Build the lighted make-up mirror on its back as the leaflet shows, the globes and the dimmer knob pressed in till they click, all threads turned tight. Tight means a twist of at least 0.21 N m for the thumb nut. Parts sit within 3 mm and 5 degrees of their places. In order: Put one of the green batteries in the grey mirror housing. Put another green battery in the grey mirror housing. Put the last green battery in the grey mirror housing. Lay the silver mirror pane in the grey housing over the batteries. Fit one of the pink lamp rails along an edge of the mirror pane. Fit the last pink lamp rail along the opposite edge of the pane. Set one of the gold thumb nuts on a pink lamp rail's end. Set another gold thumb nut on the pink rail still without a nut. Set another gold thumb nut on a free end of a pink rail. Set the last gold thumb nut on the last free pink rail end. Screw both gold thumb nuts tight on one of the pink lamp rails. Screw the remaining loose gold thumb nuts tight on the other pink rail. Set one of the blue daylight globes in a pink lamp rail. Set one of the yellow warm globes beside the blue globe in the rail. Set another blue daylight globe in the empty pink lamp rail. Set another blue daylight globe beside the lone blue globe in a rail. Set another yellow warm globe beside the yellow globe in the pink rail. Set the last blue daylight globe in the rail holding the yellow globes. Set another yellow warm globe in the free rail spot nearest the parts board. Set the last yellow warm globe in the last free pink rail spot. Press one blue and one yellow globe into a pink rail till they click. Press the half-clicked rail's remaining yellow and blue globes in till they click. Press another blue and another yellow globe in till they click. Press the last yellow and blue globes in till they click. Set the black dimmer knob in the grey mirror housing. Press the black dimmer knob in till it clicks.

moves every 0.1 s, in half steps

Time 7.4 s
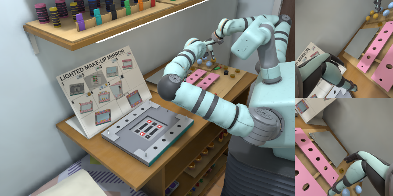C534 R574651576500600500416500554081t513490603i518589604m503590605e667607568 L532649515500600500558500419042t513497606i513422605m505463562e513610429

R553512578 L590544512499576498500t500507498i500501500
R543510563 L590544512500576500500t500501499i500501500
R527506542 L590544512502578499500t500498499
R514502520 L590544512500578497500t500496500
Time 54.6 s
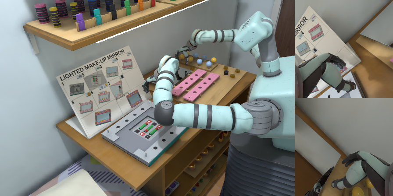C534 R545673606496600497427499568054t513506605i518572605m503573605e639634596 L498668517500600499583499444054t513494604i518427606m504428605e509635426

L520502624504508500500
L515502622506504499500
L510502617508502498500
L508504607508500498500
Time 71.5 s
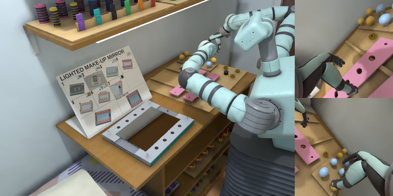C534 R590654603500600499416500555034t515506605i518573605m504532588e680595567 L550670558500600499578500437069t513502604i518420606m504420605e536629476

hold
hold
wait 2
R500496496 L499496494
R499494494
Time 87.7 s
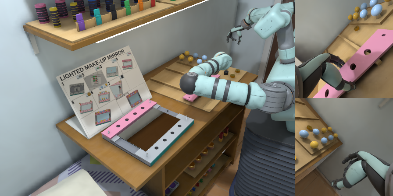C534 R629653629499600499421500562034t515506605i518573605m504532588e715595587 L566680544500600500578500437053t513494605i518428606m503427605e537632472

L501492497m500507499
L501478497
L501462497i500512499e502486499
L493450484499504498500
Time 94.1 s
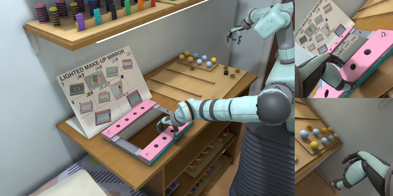C534 R629653629500600500421500562034t515506605i518573605m504532588e715596587 L511679447500600500577501436053t513494604i518429605m503428605e578603386

hold
hold
Lt501491500i499506500m500503500
Lt500499500i500500501m500500501
Lt500501500i500499500m500499500
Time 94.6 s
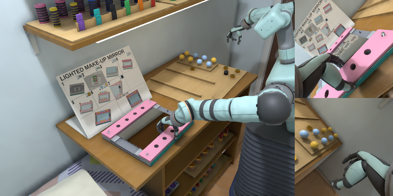C534 R629653629500600500421500562034t515506605i518573605m504532588e715596587 L511678447500600500577501436054t513495604i518429605m503428605e578603386

L502498499t500501500i500499500m500498500
Lt500502500i500498500m500497500
Lt500502500i500497500m500496500
Lt500505500i500494500m500493500
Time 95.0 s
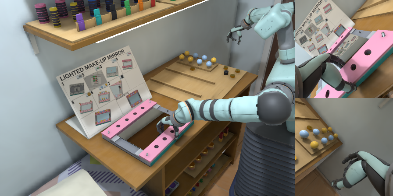C534 R629653629500600500421500562034t515506605i518573605m504532588e715596587 L511678447500600500577501436058t513497604i518426606m503426605e578603386

Lt500504500m500493500
Lt500502500i500497500m500494500
hold
L502486499
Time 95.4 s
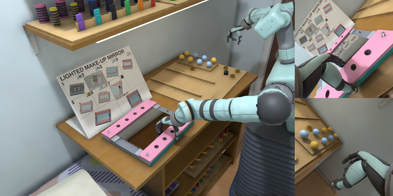C534 R629653629500600500421500562034t515506605i518573605m504532588e715596587 L511679447500600500577501436068t513500604i518421606m503419605e578603386

L502468499499500498500
L508460518m500502500
L519462556500502500500
L530472589500504500500m500503500e458522508
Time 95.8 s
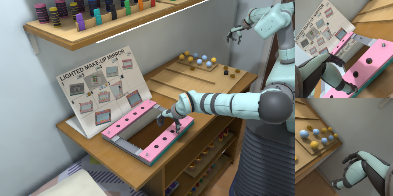C534 R629653628500600500421500562034t515506605i518573605m504532588e715595587 L513671453500600500576500435067t513500604i518421606m503420605e578602386

L537484609500506500500e433546512
L539492616500506500500
L540494618502504499500
L541494620503504501500
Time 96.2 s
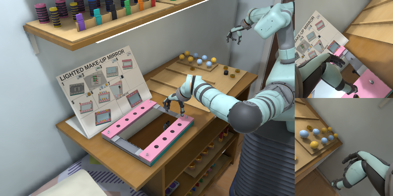C534 R629653629500600500421500562034t515506605i518573605m504532588e715595587 L522670478501600499573499432066t513500604i518421606m503421605e559616392

L541492620501504502500
L541494620500506500500
L542494622500506500500e422554628
L542494622501506502500
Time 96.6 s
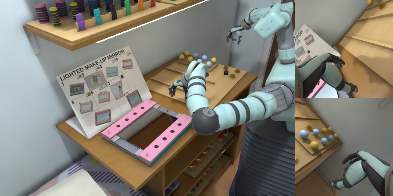C534 R629653629500600500421500562034t515506605i518573605m504532588e715595587 L530669505501600499571499430066t513500604i518421606m503421605e538634415

L544492621501506502500
L543492619502506499500
L542494617
L540496618502504499500
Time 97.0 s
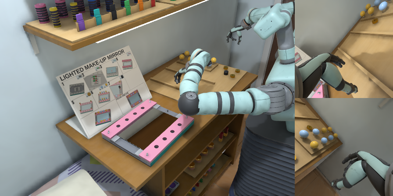C534 R629653629500600500421500562034t515506605i518573605m504532588e715595587 L539667533500600499568499427066t513500604i518421606m503421605e532637446

L540496618503506501500
L540496618503506501500
L540494618502506499500
L540494618502506499500
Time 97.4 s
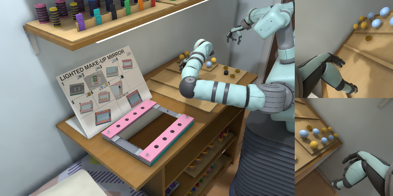C534 R629653629500600500421500562034t515506605i518573605m504532588e715595587 L548667560500600499565499424066t513500604i518421606m503421605e537637474

L539496616503506501500
L537496617503504501500
L537496617503504501500
L534502605503506501500
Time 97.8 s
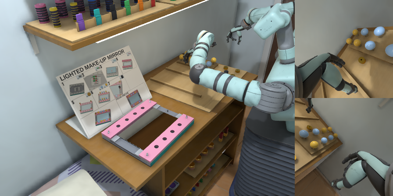C534 R629653629500600500421500562034t515506605i518573605m504532588e715595587 L557666587500600498562499422066t513500604i518421606m503421605e553635498

L526512587
L515524556504502500500
L505534520
L498532501
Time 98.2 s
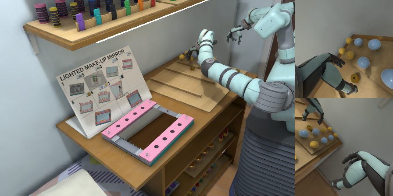C534 R629653629499600499421500562034t515506605i518573605m504532588e715595587 L562671601500600499561499420066t513500604i518421606m503421605e566636509

L495516496
hold
L500498496
hold
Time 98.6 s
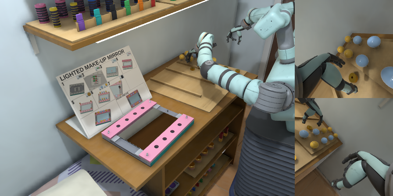C534 R629653629499600499421500562034t515506605i518573605m504532588e715595587 L562673601500600500560500420066t513500604i518421606m503421605e565638508

hold
hold
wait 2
L500496493
hold
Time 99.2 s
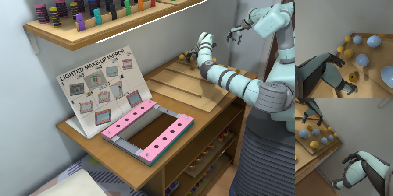C534 R629653629499600499421500562034t515506605i518573605m504532588e715595587 L561673601500600500560500420066t513500604i518421606m503421605e565638508

hold
hold
L500516496t500494500i500503499m500506500
L500534493500502500500t500488500i500509499m500511500
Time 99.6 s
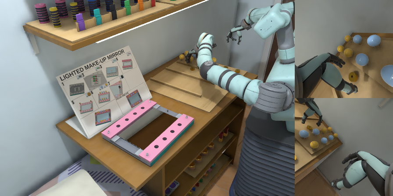C534 R629653629499600499421500562034t515506605i518573605m504532588e715595587 L561675600500600500560500420065t513499604i518422606m503422605e564639508

L500536493t500488500i500510500m500512500
L499532494t500498500i500503500m500501500
L501518495t500495500i500504500m500501500
Lt500499500i500502500m500502500
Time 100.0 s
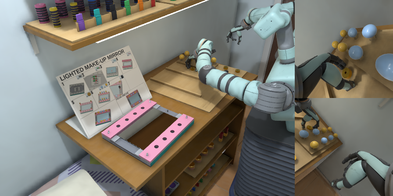C534 R629653629499600499421500562034t515506605i518573605m504532588e715595587 L561683600500600500560500420048t513491605i518430605m503430605e563644507

L501496497t500496500i500505500m500505500
Lt500499500i500502500m500501500
Lt500492499i500506499m500502499
Lt500496500i500505500m500505500
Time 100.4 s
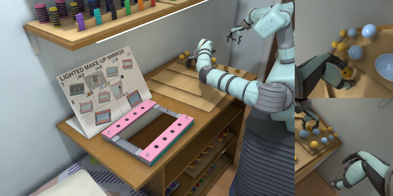C534 R629653629499600499421500562034t515506605i518573605m504532588e715595587 L561683600500600500560500420041t513487604i518434605m503433605e564644507

Lt500491500i500509500m500511500
Lt500490500i500511500m500511500
Lt500499500i500501500m500499500
Lt500494498i500504499m500500499
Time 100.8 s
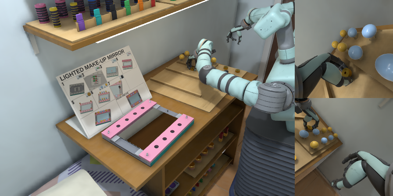C534 R629653629499600499421500562034t515506605i518573605m504532588e715595587 L561683600500600500560500420024t513479605i518442605m503443605e564644507

Lt501488497i500507498m500501499
Lt501484496i500510498m500505499
L502492496t501487497
L502484496t501492498i499508498
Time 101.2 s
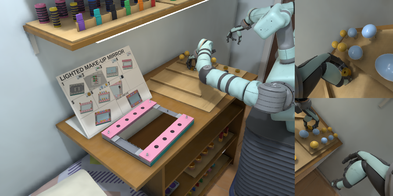C534 R629653629499600499421500562034t515506605i518573605m504532588e715595587 L561682600500600500560500420021t513476604i518442605m503442605e564643507

L501468497
L497454490
L480446470500496500500
L461448446500492500500t501490498i500508498
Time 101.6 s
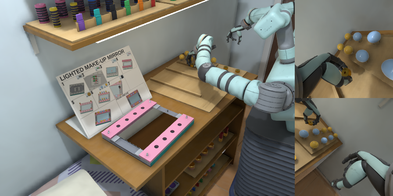C534 R629653629499600499421500562034t515506605i518573605m504532588e715595587 L559674598500600500561500421022t513477604i518443605m503443605e561640505

L441466421500490500500t501488497i500509498
L428486403500488500500t501487496i500510497m501503499e427502420
L423494397500486500500t501486496i499511497
L424494396499486498500t501485496i499512497m501505499
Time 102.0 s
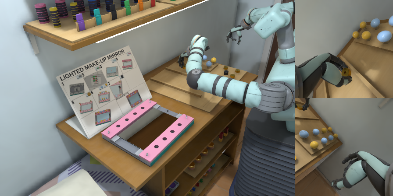C534 R629653629499600499421500562034t515506605i518573605m504532588e715595587 L546670581500600501567501425021t513477604i518443605m503443605e545639488

L424494396497486499500
L424494399497486499500
L424496399497486499500
L423496397500486500500
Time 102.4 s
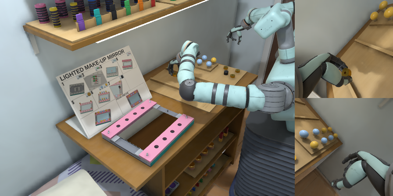C534 R629653629499600499421500562034t515506605i518573605m504532588e715595587 L527669556500600500575500434021t513477604i518443605m504444605e535640468

L423494397500486500500
L423494397497486499500
L424494399497486499500
L425494401500486500500
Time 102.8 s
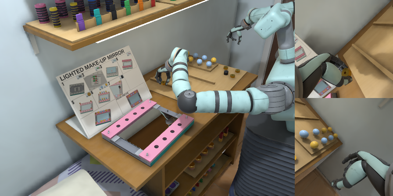C534 R629653629499600499421500562034t515506605i518573605m504532588e715595587 L510668534500600500582500442021t513477604i518443605m504444605e532640447

L426494399500486500500
L425494398498486501500
L424494399498486501500
L425494401500486500500
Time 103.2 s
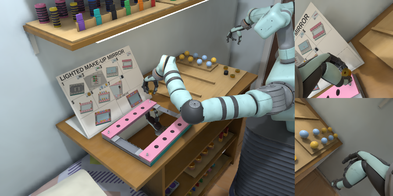C534 R629653629499600499421500562034t515506605i518573605m504532588e715595587 L493668512500600500587500451021t513477604i518443605m504444605e534638430

L426494402500486500500
L426494402498486501500
L425494401498486501500t502485496
L425494401500486500500
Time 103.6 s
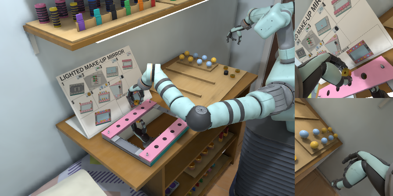C534 R629653629499600499421500562034t515506605i518573605m504532588e715595587 L475667490500600500592500461021t513477604i518443605m504444605e537637419

L427494401500486500500
L427494401499486503500
L426494402499486503500
L428494406498488501500
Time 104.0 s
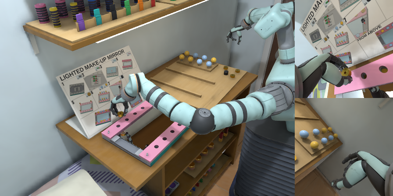C534 R629653629499600500421500562034t515506605i518573605m504532588e715595587 L458666468500600500596500471021t513477604i518443605m504444605e538637416

L439502417498488501500
L453512437499490503500
L475518466
L495522491
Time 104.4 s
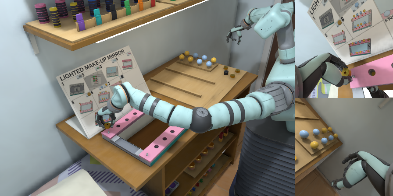C534 R629653629500600500421500562034t515506605i518573605m504532588e715595587 L447669454500600500597500477021t513477604i518443605m504444605e537638419

L503514501
hold
hold
hold
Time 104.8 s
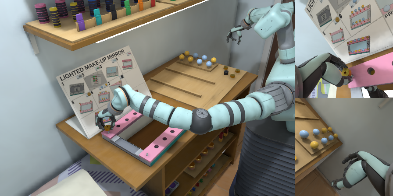C534 R629653629500600500421500562034t515506605i518573605m504532588e715595587 L447671454500600500597500477021t513477604i518443605m504444605e537639418

hold
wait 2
L504496502
L505496504
hold
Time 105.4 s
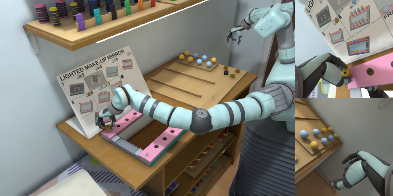C534 R629653629500600500421500562034t515506605i518573605m504532588e715595587 L448671454500600500597500477021t513477604i518443605m504444605e537639419

hold
L505500497
L506506499
L504508500
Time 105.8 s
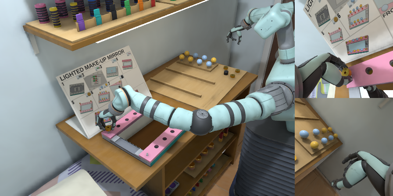C534 R629653629500600500421500562034t515506605i518573605m504532588e715595587 L448673454500600500597500477021t513477604i518443605m504444605e537639418

L504508500
L503506501
L502508499
hold
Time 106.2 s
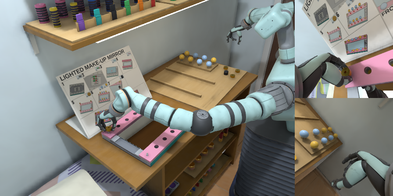C534 R629653629499600499421500562034t515506605i518573605m504532588e715595587 L448674455499600500597501477021t513477604i518443605m504444605e537640418

hold
L501506497
hold
L502504496
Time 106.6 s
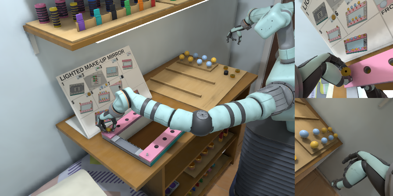C534 R629653629500600499421500562034t515506605i518573605m504532588e715595587 L448675454500600500597500477020t513477604i518444605m504446605e537641418

hold
hold
hold
Lt501492498i500506498m500501499
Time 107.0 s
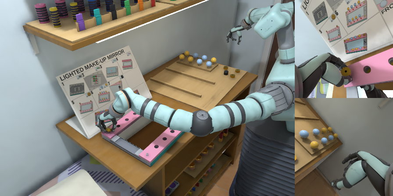C534 R629653629500600500421500562034t515506605i518573605m504532588e715595587 L448675454500600500597500477019t513477604i518444605m504446605e537641417

Lt500501500i500501500m500501500
Li500499500m500499500
Lt500502500i500498500m500498500
Lt500501500i500498500m500497500
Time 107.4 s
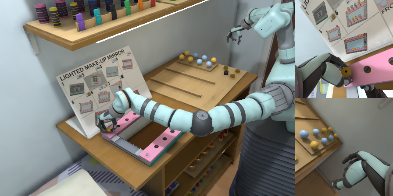C534 R629653629500600500421500562034t515506605i518573605m504532588e715595587 L448675454500600500597500477024t513479605i518442605m504444605e537641417

Lt500502500i500497500m500497500
Lt500507500i500493500m500492500
Li499495500
Lt499505500
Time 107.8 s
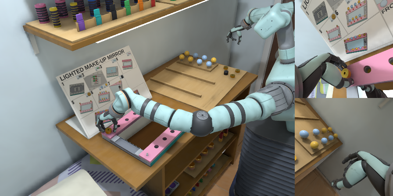C534 R629653629500600500421500562034t515506605i518573605m504532588e715595587 L448675454500600500597500477036t513485605i518436605m504437605e537641417

hold
Lm500499501
hold
L502486499
L502468499502500499500
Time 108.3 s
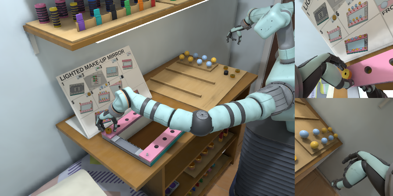C534 R629653629500600500421500562034t515506605i518573605m504532588e715595587 L448673454500600500597500477038t513486605i517436605m504435606e537640418

L522460513502504499500
L554464536500512500500e511482472
L581476554500522500500e518480459
L600488566500526500500
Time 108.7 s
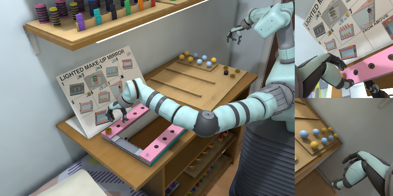C534 R629653628500600500421500562034t515506605i518573605m504532588e715595587 L461667463500600500594500466038t513486605i517436605m504435606e540636411

L609498575502528499500
L610500576501530497500
L610500576501530497500
L610500576501530497500
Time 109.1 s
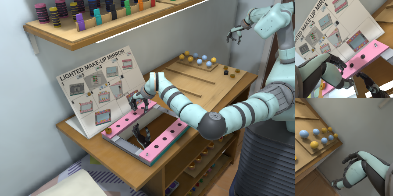C534 R629653629500600500421500562034t515506605i518573605m504532588e715595587 L485668480499600500584500446038t513486605i517436605m504435606e544633405

L612500575501530497500
L612500575501530497500
L610500576501530497500
L610500576502530499500
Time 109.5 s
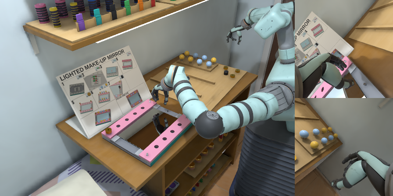C534 R629653629500600500421500562034t515506605i518573605m504532588e715595587 L509669497500600499570500429038t513486605i517436605m504435606e542634407

L610500576502530499500
L610500576501530497500
L610500576501530497500
L610500576502530499500
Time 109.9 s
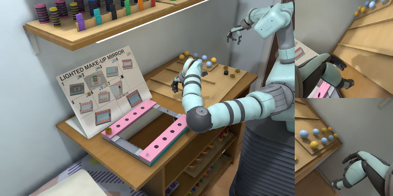C534 R629653629500600500421500562034t515506605i518573605m504532588e715595587 L530669512500600499555499416038t513486605i517436605m504435606e537638419

L609500575502530499500
L608498573501530497500
L609498575501530497500
L609500575502528499500
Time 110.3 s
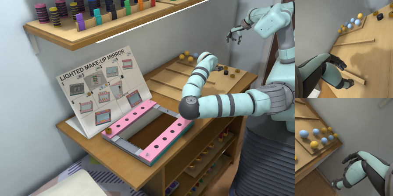C534 R629653629500600500421500562034t515506605i518573605m504532588e715595587 L554670529500600499534499406038t513486605i517436605m504435606e532641440

L607500574502528499500
L608500573502530499500
L608500573502530499500
L608500573502530499500
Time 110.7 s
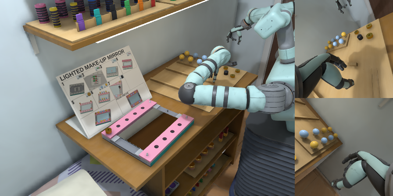C534 R629653629500600500421500562034t515506605i518573605m504532588e715595587 L581671548500600499510499400038t513486605i517436605m504435606e535641466

L607500574502528499500e545516611
L607498574502528499500e553518606
L606500572502528499500e560516597
L602500570502528499500
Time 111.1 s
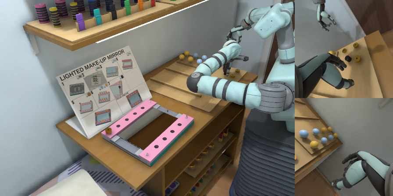C534 R629653629500600500421500562034t515506605i518573605m504532588e715595587 L605671564500600498488498401038t513486605i517436605m504435606e547643490

L585502557503524498500
L555508537503516498500
L527510519
L509504507502502499500
